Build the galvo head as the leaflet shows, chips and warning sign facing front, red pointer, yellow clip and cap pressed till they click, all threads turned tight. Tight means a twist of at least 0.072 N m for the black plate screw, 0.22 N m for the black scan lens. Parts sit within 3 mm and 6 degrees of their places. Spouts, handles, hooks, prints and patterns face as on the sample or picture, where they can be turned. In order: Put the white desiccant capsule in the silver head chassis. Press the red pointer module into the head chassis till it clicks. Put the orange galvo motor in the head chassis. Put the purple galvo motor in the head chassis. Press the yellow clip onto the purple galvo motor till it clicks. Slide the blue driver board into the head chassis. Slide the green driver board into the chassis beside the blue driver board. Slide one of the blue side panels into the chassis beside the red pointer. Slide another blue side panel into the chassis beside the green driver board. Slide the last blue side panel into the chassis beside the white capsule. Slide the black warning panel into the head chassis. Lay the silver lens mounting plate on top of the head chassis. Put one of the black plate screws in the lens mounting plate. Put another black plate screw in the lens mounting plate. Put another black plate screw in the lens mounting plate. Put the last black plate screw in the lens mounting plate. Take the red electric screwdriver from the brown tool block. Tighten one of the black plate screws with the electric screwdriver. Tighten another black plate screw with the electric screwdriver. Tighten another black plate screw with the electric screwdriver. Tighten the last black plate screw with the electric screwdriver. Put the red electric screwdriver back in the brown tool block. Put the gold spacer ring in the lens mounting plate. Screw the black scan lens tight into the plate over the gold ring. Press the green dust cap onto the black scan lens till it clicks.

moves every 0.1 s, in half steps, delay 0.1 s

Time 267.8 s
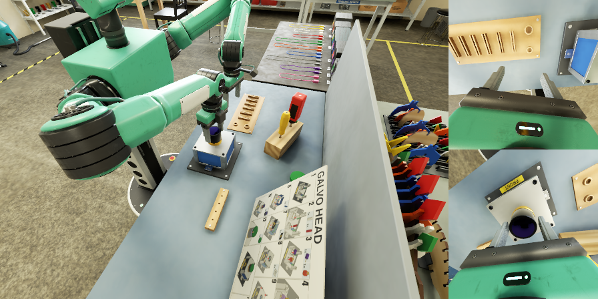C549 R492635387500600501542499591065e449559307 L509636441499600500444499417080e519558531

R498498501500394500500
R497498499500394500500e504522494
R498498501500394500500
R496498501500394500500
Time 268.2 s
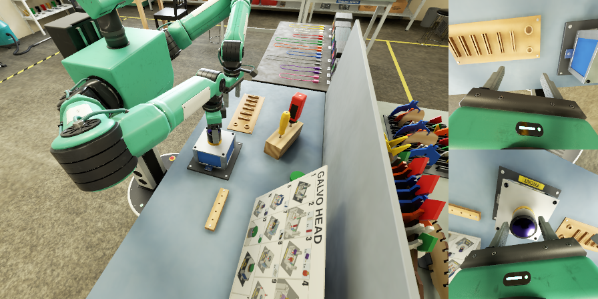C549 R492636387499600501464499593065e450564306 L509636441499600500444499417080e519558531

R498498501500394500500e506524494
R497500499500394500500
R498500501500394500500e505518496
R498500501500394500500
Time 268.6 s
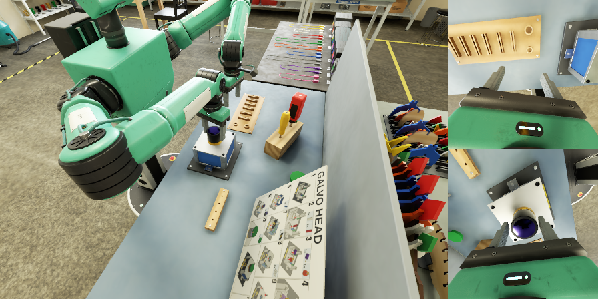C549 R492636387500600500408499539065e451569305 L509636441499600500444499417080e519558531

R498498501500394500500
R498498501500394500500e503518497
R498498501500394500500
R498498501500394500500e503516497
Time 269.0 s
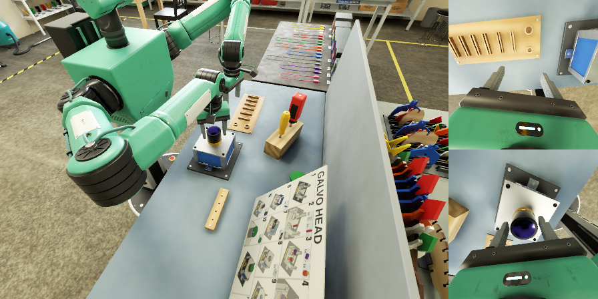C549 R492636387500600500412500452065e452573304 L509636441499600500443499417080e519558531

R498498501500394500500
R496500501500392500500
R498500501500394500500e504518499
R498498501500394500500
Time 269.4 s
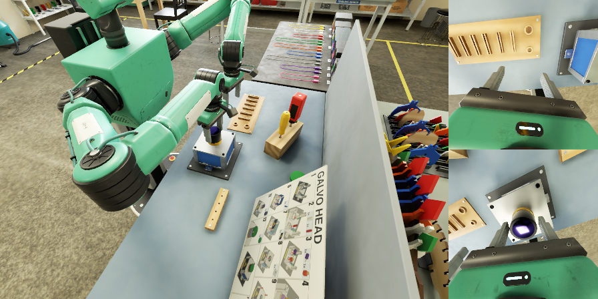C549 R492636387500600501465501406065e452577303 L509636441499600500444499417080e519558531

R498498501500394500500
R498498501500394500500e504514501
R498500501500398500500
R498498501500416500500
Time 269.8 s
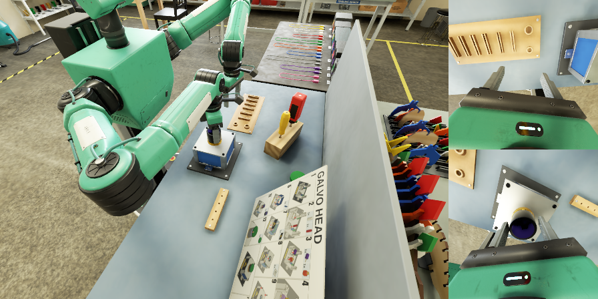C549 R492635387500600501542501409065e453580303 L509636441499600500444499417080e519558531

R498498501500440500500
R498498501500468500500
hold
hold
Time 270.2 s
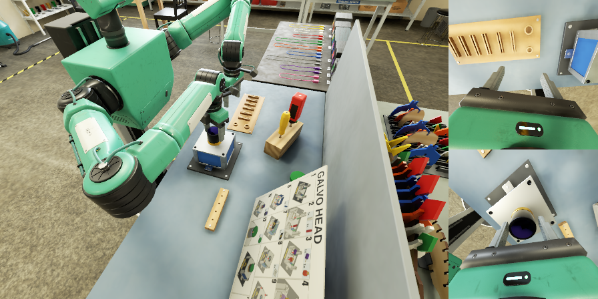C549 R492636387500600501573501432065e453582303 L509636441499600500444499417080e519558531

R498498501499500498460
R498500501499500498460
R498500501500500500460
R499498498500500500490
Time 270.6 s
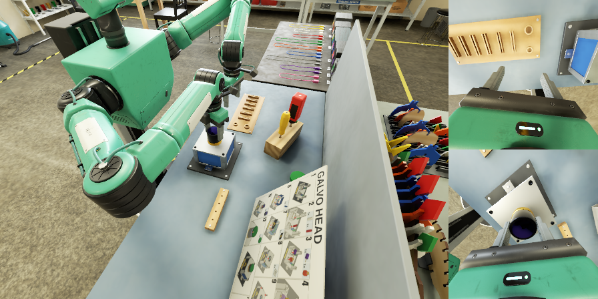C549 R492635387500600501573501432053e453582303 L509636441499600500444499417080e519558531

R499498498500504500490
R499498498500524500490e499490503
R499498498500546500500
R499500498500574500500
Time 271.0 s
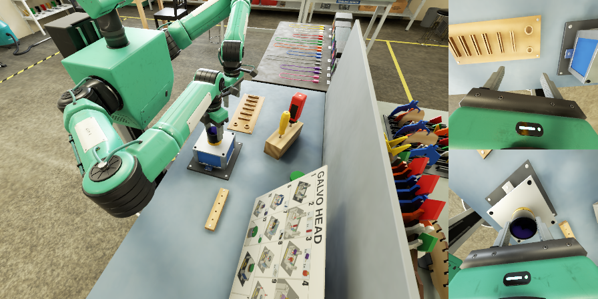C549 R492635387500600501564501424053e453580303 L509636441499600500444499417080e519558531

R499500498500596500500
R499500498500606500500e499486503
R497500499500608500500
R497500499500608500500e497480503
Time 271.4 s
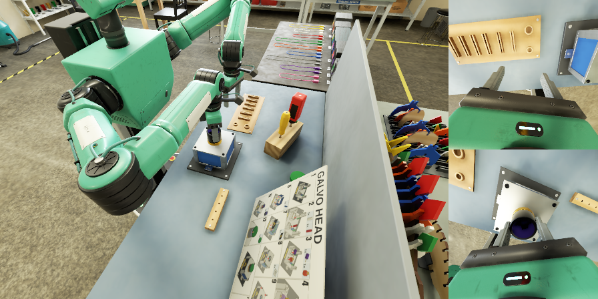C549 R492636387500600501489501401053e452577303 L509636441499600500444499417080e519558531

R498500501500608500500
R498500501500608500500
R498500501500606500500
R498500501500606500500e497480503
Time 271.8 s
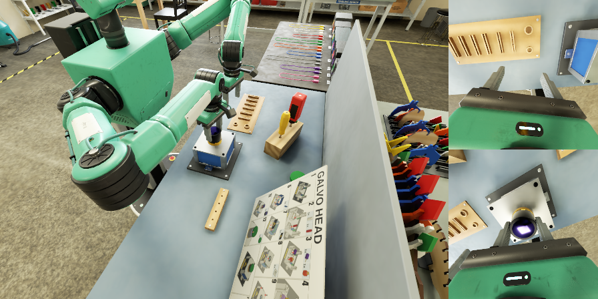C549 R492636387500600500427500432053e452574304 L509636441499600500443499417080e519558531

R500500500500606500500
R500500500500606500500
R500500500500606500500
R500500500500608500500e498482505
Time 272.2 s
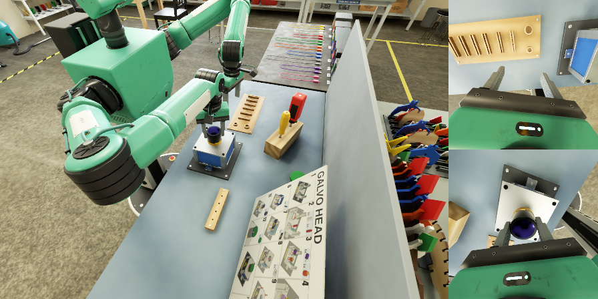C549 R492636387500600500400500505053e451570305 L509636441499600500444499417080e519558531

R500500500500608500500
R500500500500606500500
R502500499500606500500e498480505
R502500499499606498500
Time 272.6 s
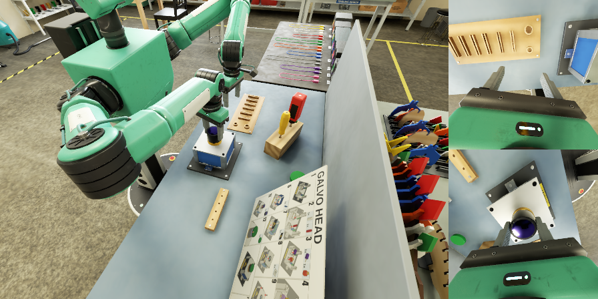C549 R491636387499600501442499582053e450565306 L509636441499600500444499417080e519558531

R502500499499606498500
R502500499499606498500e496478506
R502500499499608498500
R504500499499608498500
